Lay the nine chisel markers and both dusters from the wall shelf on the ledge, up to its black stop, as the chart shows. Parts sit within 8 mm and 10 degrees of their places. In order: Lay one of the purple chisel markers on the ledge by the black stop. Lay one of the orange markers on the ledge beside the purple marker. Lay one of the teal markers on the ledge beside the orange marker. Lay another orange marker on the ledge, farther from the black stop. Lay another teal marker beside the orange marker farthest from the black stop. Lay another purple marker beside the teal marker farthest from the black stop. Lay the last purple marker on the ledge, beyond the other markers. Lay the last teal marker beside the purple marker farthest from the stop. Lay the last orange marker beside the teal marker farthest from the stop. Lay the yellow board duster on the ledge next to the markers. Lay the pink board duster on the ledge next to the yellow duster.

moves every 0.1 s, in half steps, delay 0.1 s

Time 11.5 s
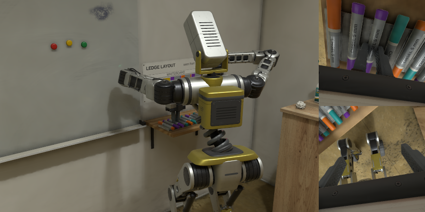C516 R580606663500600500597500522110e652552669 L524645671500600500582500557017e459572645

L499500502500500500494
hold
L500500500
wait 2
L500476500
L496452500500502500500
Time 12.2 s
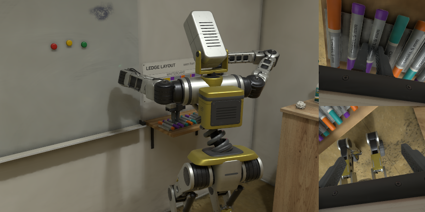C516 R580606663500600500597500522110e652552669 L524645671500600500582500557017e459572645

L482448498498514503500
L466460497496524507500
L456474498494530510500
L453484499495534511500e486482484
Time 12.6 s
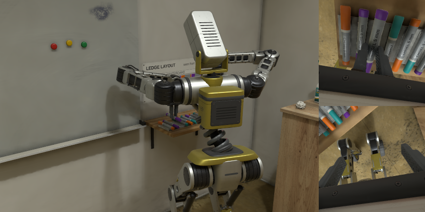C516 R580606663500600500597500522110e652552669 L520636671498600499587503549017e456568642

L452490497495536511500
L452490497495536511500
L452492497497534512500
L452492497499534513500
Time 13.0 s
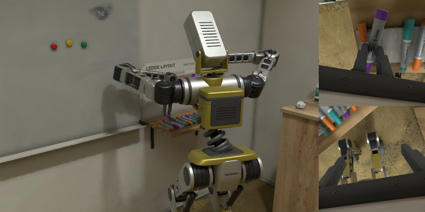C516 R580606662500600500597500522110e652552669 L509633670489599497596511525017e453565638

L452494497500534512500
L451494499500534512500
L452498497500534512500
L452500497501534513500
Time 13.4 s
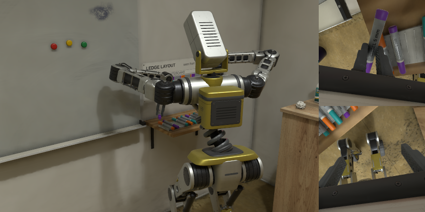C516 R580606663500600500597500522110e652552669 L499631670480598500598520499017e449564634

L452502497501536513500
L452502497502536511500e478494467
L452506497504534512500
L452508497504534512500
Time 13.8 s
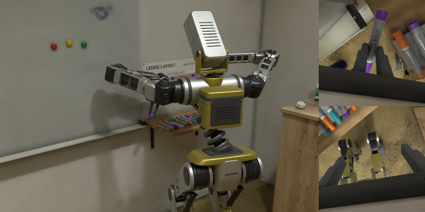C516 R580606663500600500597500522110e652552669 L488632669472596508592529474017e444564627

L451512499505534510500
L451514499505534510500
L452514497505534510500
L454514497506536509500
